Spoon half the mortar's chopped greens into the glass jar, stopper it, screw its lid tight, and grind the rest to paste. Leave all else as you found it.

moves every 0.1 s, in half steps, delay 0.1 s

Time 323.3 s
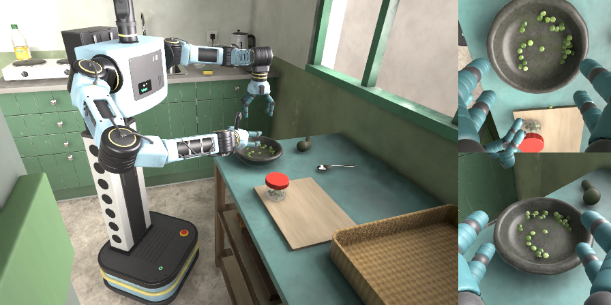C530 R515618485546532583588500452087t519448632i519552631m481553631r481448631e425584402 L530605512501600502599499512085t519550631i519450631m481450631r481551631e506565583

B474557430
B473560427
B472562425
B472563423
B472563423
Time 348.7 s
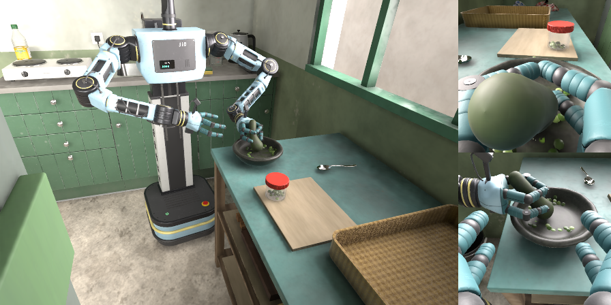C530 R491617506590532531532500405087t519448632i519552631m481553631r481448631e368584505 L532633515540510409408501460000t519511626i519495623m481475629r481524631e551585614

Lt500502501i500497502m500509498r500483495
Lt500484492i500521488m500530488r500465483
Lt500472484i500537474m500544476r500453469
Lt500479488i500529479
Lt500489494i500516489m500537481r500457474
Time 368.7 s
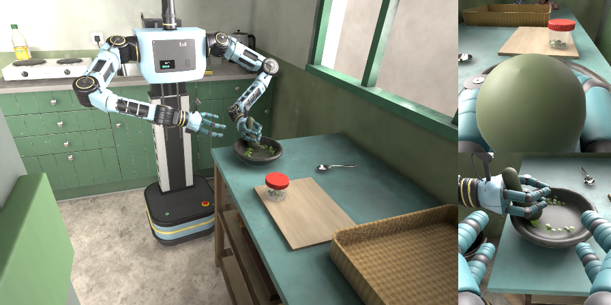C530 R491617506590532531532500405087t519448632i519552631m481553631r481448631e368584505 L532634515540511409408501460000t519509630i519496630m481491629r481507629e551585614

hold
hold
Li500504499
hold
hold
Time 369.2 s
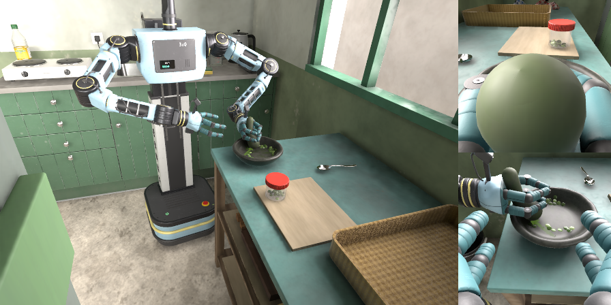C530 R491617506590532531532500405087t519448632i519552631m481553631r481448631e368584505 L532634515540511409408501460000t519509630i519496630m481491629r481507629e551585614

hold
Li500503498
hold
hold
hold
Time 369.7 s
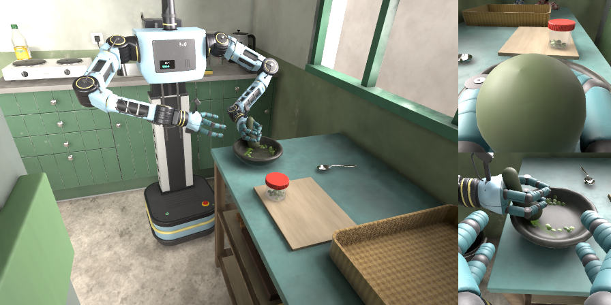C530 R491617506590532531532500405087t519448632i519552631m481553631r481448631e368584505 L532634515540511409408501460000t519509630i519496630m481491629r481507629e551585614

hold
hold
hold
hold
hold
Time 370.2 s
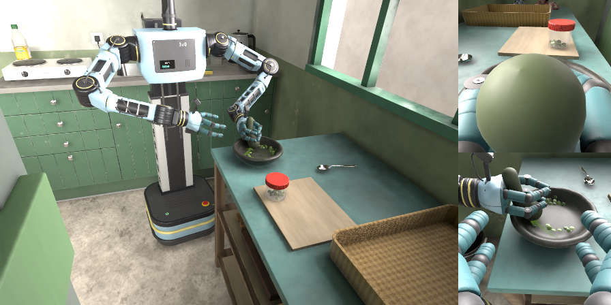C530 R491617506590532531532500405087t519448632i519552631m481553631r481448631e368584505 L532634515540511409408501460000t519509630i519496630m481491629r481507629e551585614

hold
hold
hold
hold
hold
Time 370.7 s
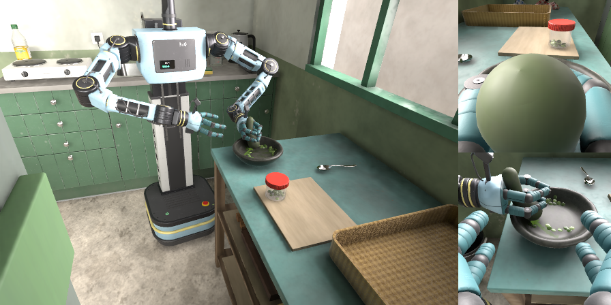C530 R491617506590532531532500405087t519448632i519552631m481553631r481448631e368584505 L532634515540511409408501460000t519509630i519496630m481491629r481507629e551585614

hold
hold
hold
hold
hold
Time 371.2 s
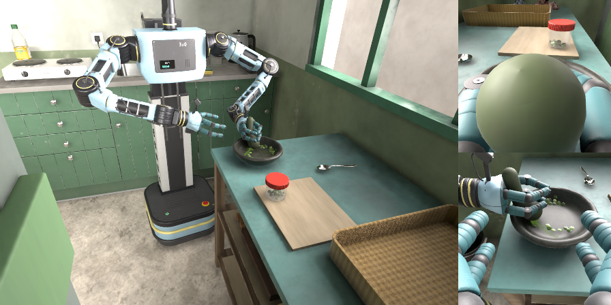C530 R491617506590532531532500405087t519448632i519552631m481553631r481448631e368584505 L532634515540511409408501460000t519509630i519496630m481491629r481507629e551585614

hold
hold
hold
hold
hold
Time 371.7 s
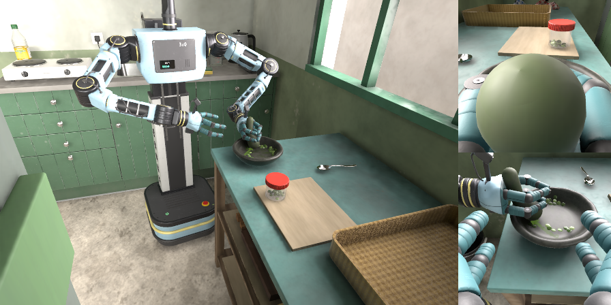C530 R491617506590532531532500405087t519448632i519552631m481553631r481448631e368584505 L532634515540511409408501460000t519509630i519496630m481491629r481507629e551585614

hold
Li500504499
hold
hold
hold
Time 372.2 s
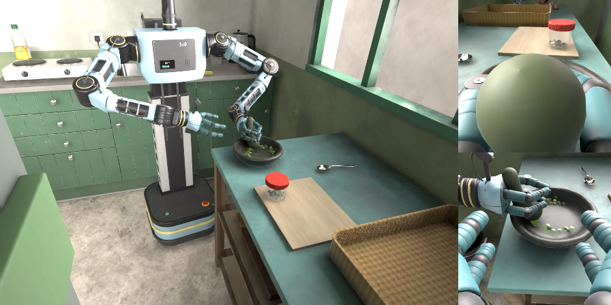C530 R491617506590532531532500405087t519448632i519552631m481553631r481448631e368584505 L532634515540511409408501460000t519509630i519496631m481491629r481507629e551585614

hold
hold
hold
hold
Li500503498
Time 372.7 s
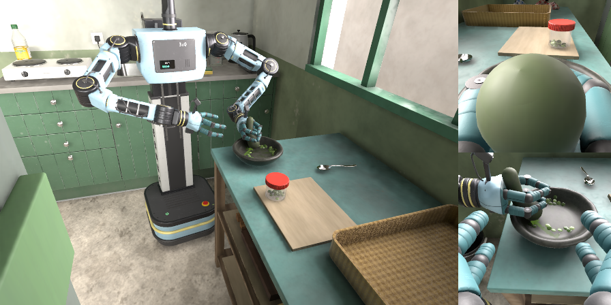C530 R491617506590532531532500405087t519448632i519552631m481553631r481448631e368584505 L532634515540511409408501460000t519509630i519496631m481491629r481507629e551585614

hold
hold
hold
hold
hold
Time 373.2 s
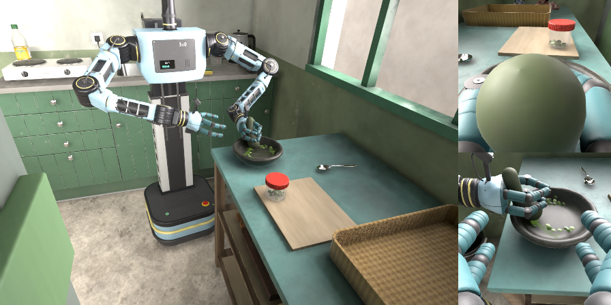C530 R491617506590532531532500405087t519448632i519552631m481553631r481448631e368584505 L532634515540511409408501460000t519509630i519496630m481491629r481507629e551585614

hold
hold
hold
hold
hold
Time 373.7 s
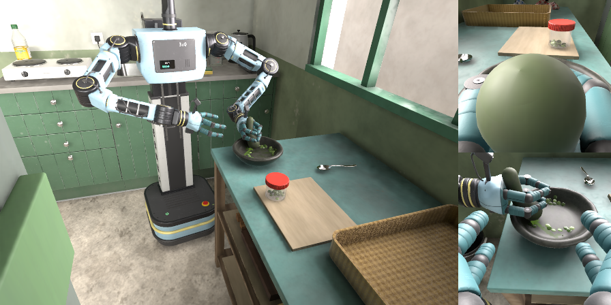C530 R491617506590532531532500405087t519448632i519552631m481553631r481448631e368584505 L532634515540511409408501460000t519509630i519496630m481491629r481507629e551585614

L502500497510496506500
L504502490523492512500
L505504489530490516500
L505506489533490518500
L505506489533490518500
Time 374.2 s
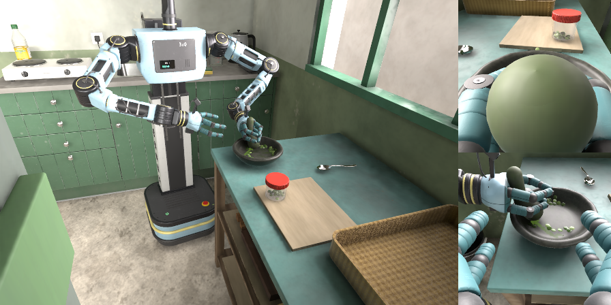C530 R491618506590532531532500405087t519448632i519552631m481553631r481448631e368584505 L533635514543524413410500456000t519509630i519496630m481491629r481507629e552583613

L505506489533490518500
L505508491533488518500t500496499i500506498m500503499r500498499
L504510493534488521500t500492497i500511495m500508496r500493496e505482473
L502510492534488521500t500493498m500508497r500493497e507470462
L502512492534490521500i500510496m500506498r500495498e509454451
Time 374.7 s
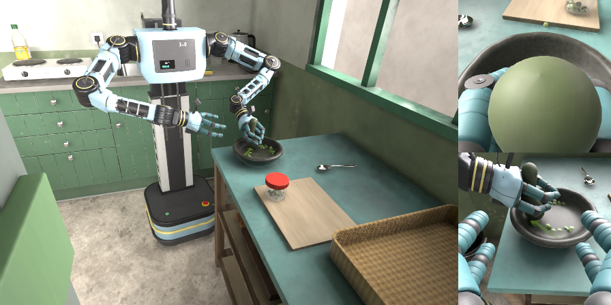C530 R491618506590532531532500405087t519448632i519552631m481553631r481448631e368584505 L535637511544550426414500449000t519508630i519496630m481491629r481506629e553579608

L502512492533490523500i500509496r500496499e507444443
L503514495533488523500m500505498r500497499e505438442
L504514498531488522500e501434442
L505510496531488522500t500494498i500509496e496430441
L504512498531488522500t500495498i500508497m500503499r500498499e492424441
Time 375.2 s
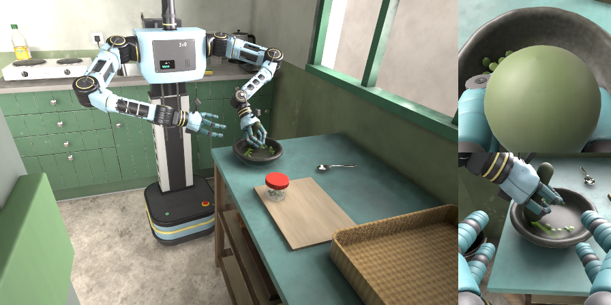C530 R491618505590532531532500405087t519448632i519552631m481553631r481448631e368584505 L536641510540573444418500442000t519508630i519496631m481492629r481505629e554566596

L506512499529488522500t500494498i500509496e485424437
L504506500521490515500e488442455
Lt500495499i500508497m500502499r500499500
Lt500497499i500506498m500500499r500501500
L499498502t500496499m500501500
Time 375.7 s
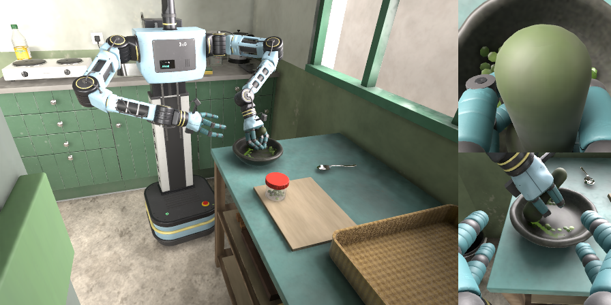C530 R491618505590532531532500405087t519448632i519552631m481553631r481448631e368584505 L537643510534585459422500437000t519508631i519496631m481492629r481506629e552556588

Lm500501500
Lt500495498i500508497m500502500r500498500
hold
Lm500502499
hold
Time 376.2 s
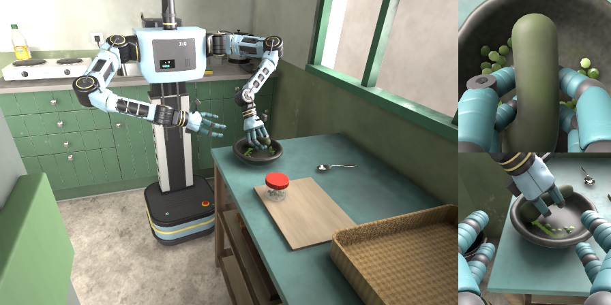C530 R491618506590532531532500405087t519448632i519552631m481553631r481448631e368584505 L537643510533585459422500437000t519508631i519495632m481491630r481506630e552556588

hold
hold
hold
hold
hold
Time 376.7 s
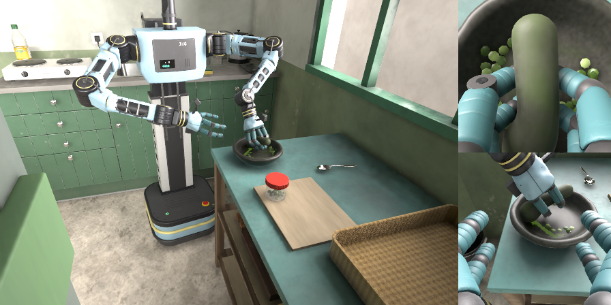C530 R491618506590532531532500405087t519448632i519552631m481553631r481448631e368584505 L537643510534585459422500437000t519508631i519495632m481491630r481506630e552556588

hold
Lt500498499i500504498m500501499r500499499
Lt500501500i500499500m500499500r500501500
Lt500502500i500497500m500497500r500503500
Lt500504500i500496500m500495500r500505500
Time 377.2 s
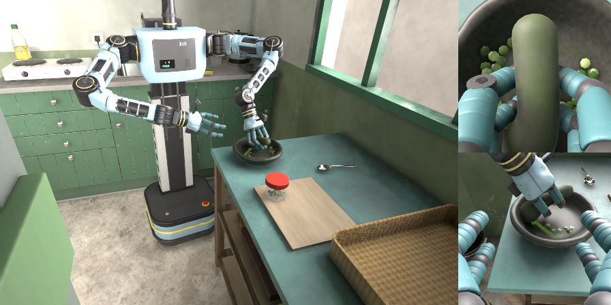C530 R491618506590532531532500405087t519448632i519552631m481553631r481448631e368584505 L537643510534585459422500437000t519510632i519494632m481490630r481507630e552556588

Lt500508500i500488500m500492501r500508501
Lt500507499i500488499m500492501r500508501
Lt500505499i500490498m500494501r500506501
Lm500496501
Li500500498m500499500r500501500
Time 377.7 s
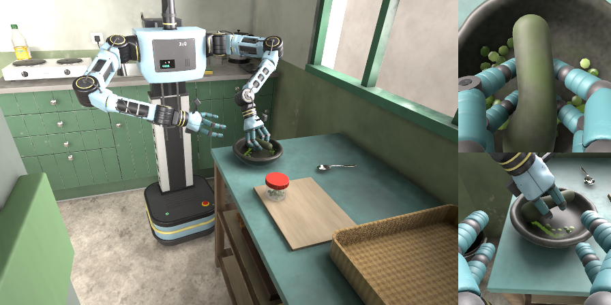C530 R491618506590532531532500405087t519448632i519552631m481553631r481448631e368584505 L537643510533585459422500437024t519519631i519479631m481481631r481516631e552556588

L499500502t500496499i500509498m500505499r500495498
hold
Li500507499m500504499r500496499
Lt500498499i500503499m500500499r500499500
Lt500501500i500499500m500498500r500502501
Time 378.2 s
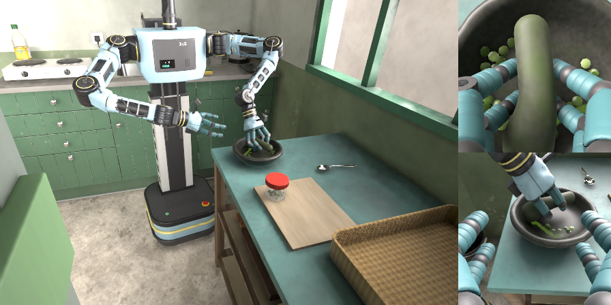C530 R491618506590532531532500405087t519448632i519552631m481553631r481448631e368584505 L537643509533585459422500437022t519519631i519481631m481483630r481514630e552556588

L496500502t500503500i500497500m500496501r500504501
Lt500505500i500495499m500494500r500506500
Li500495499m500495500r500506500
L499498502
Li500501500m500499500
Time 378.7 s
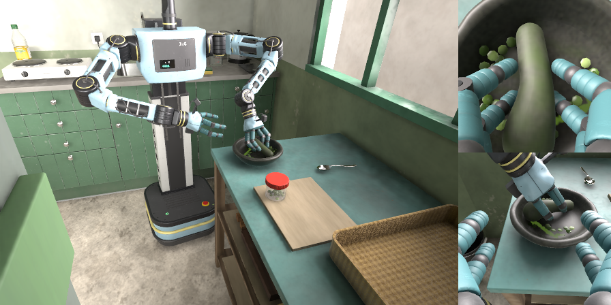C530 R491618506590532531532500405087t519448632i519552631m481553631r481448631e368584505 L537644510534585459422500437033t519524631i519475630m481477631r481521631e552556588

hold
hold
hold
hold
hold
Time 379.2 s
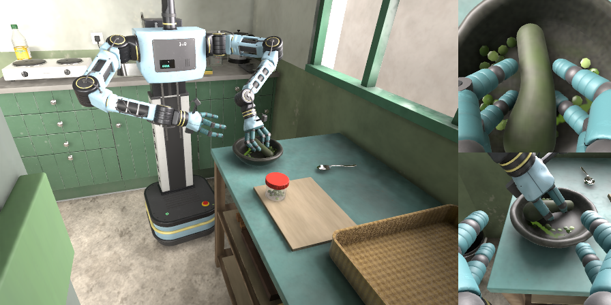C530 R491618506590532531532500405087t519448632i519552631m481553631r481448631e368584505 L537644510534585459422500437032t519525631i519477630m481476631r481522631e552556588

hold
Lt500501500i500499500r500501500
Lt500509500i500490500m500490500r500511500
Lt500509500r500511500
Lr500509500
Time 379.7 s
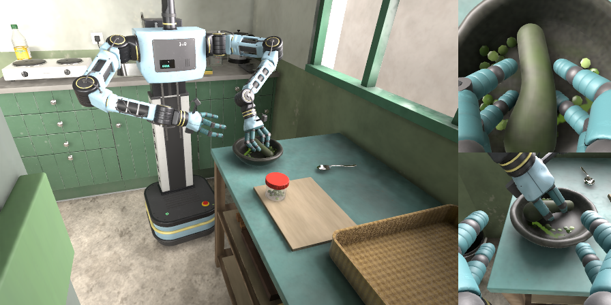C530 R491618506590532531532500405087t519448632i519552631m481553631r481448631e368584505 L537644510534585459422500437045t519531631i519470631m481470631r481530631e552556588

Li500496500r500505500
hold
Lr500501500
hold
hold
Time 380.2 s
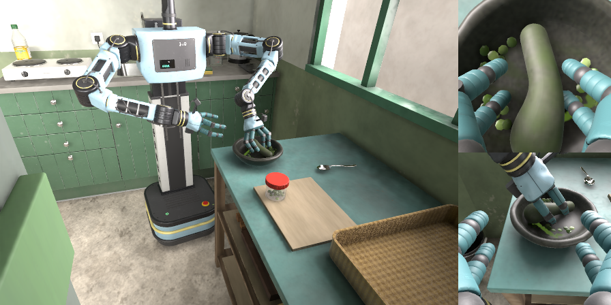C530 R491618506590532531532500405087t519448632i519552631m481553631r481448631e368584505 L537643510534585459422500437051t519534631i519467630m481467631r481534631e552556588

hold
hold
hold
hold
hold
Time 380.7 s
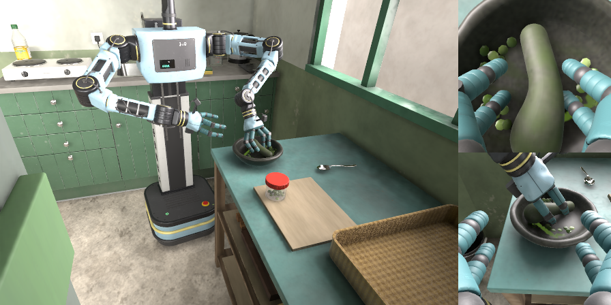C530 R491618506590532531532500405087t519448632i519552631m481553631r481448631e368584505 L537643510534585459422500437051t519534631i519467630m481467631r481534631e552556588

hold
hold
hold
hold
hold
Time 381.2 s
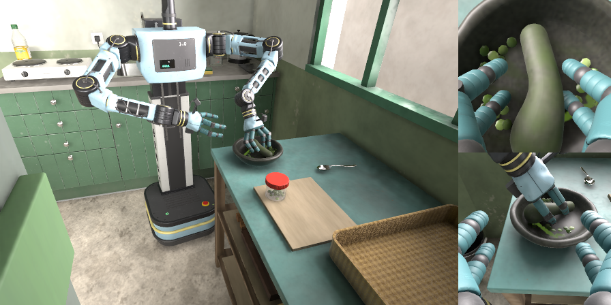C530 R491618506590532531532500405087t519448632i519552631m481553631r481448631e368584505 L537643510534585459422500437051t519534631i519467630m481467631r481534631e552556588

hold
hold
hold
hold
hold
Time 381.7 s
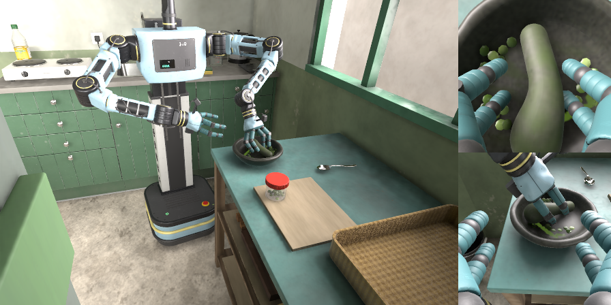C530 R491618506590532531532500405087t519448632i519552631m481553631r481448631e368584505 L537643510534585459422500437051t519534631i519467630m481467631r481534631e552556588

hold
hold
hold
hold
hold
